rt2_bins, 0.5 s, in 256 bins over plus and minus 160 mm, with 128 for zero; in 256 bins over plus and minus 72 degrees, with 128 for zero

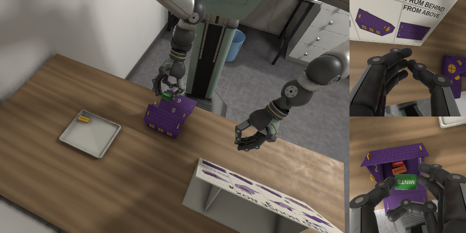R 486 -109 948, 46 -12 -88, -24 -97 0, 36, tips 0 -31 145, 23 26 147, 0 23 148, -23 -21 98. L 612 201 958, 38 -34 -86, -15 -94 30, 0, tips 0 8 145, 23 -2 146, 0 -7 148, -23 -5 146. Camera 942 29 1577, -50 -10 -86, -28 96 5

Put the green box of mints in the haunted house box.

0 117 144 68 129 129 148 212 128 128 128 128 128 128 128 128 128 128 128 128 128 128 128 128 128 128 254 128 128 128 128 128 128 128 128 128 128 128 128
